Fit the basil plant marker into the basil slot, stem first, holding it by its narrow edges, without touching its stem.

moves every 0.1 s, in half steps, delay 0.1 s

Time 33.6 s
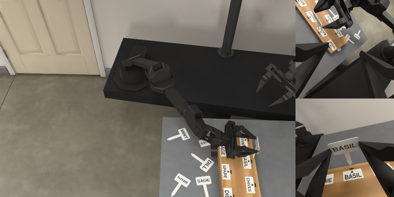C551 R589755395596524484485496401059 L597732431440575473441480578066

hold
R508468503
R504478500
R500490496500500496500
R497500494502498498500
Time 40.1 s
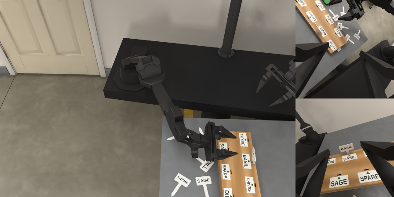C551 R569754394596524489488503401066 L597732431440575473441480578066

done
